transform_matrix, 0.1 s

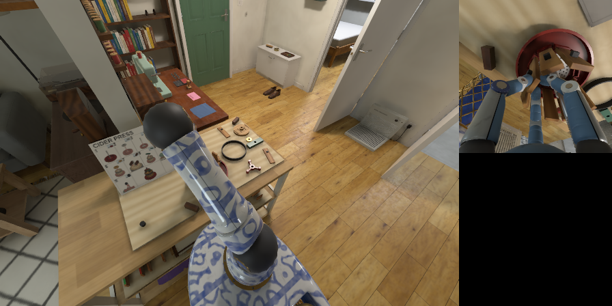R 516 -35 157, -2 0 -100, 31 -95 -1, 14, tips 0 -14 148, 12 8 148, -14 8 148. Base. Camera 5 108 855, 55 -36 -75, -55 -83 0
matrix: 0.952 0.305 -0.024 0.516 0.305 -0.952 0.001 -0.035 -0.023 -0.008 -1.000 0.157; gripper: 0.014; thumb: 0.000 -0.014 0.148; index: 0.012 0.008 0.148; middle: -0.014 0.008 0.148
base: 0.000 0.000 0.000

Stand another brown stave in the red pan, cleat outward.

matrix: 0.952 0.305 -0.024 0.516 0.306 -0.952 0.000 -0.035 -0.023 -0.007 -1.000 0.156; gripper: 0.000; thumb: 0.000 -0.003 0.143; index: 0.015 0.001 0.147; middle: -0.016 0.001 0.147
